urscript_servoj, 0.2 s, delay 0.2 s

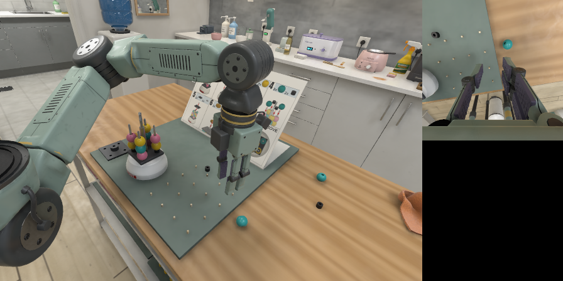R joints -33 113 69 116 60 97 -68, 549 -205 140, -1 0 -100, -37 -93 0, 35. Torso joints 603. Base. Camera 241 -349 470, 69 44 -57, 57 -82 6
servoj([-0.5743, 1.9719, 1.2011, 2.0326, 1.0406, 1.6977, -1.1862])
rq_move(180)
set_torso([0.603])
set_base([0.000, 0.000, 0.0000])

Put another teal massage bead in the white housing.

servoj([-0.4722, 1.9584, 1.2779, 2.0044, 1.0950, 1.6538, -1.5306])
